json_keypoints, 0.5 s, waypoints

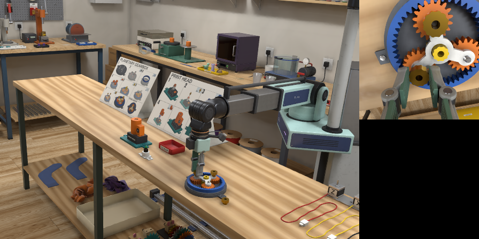R 536 580 64, 0 0 -100, -52 86 -1, 24. Base. Camera 503 1917 707, 8 -94 -32, -99 -10 5
{"arm": {"points": [535.6, 580.1, 184.1, 547.5, 560.8, 64.3, 524.7, 598.6, 64.0]}, "base": [0.0, 0.0, 0.000]}

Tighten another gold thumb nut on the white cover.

{"arm": {"points": [536.3, 580.3, 184.2, 529.3, 572.1, 64.2, 542.9, 587.2, 64.1]}}
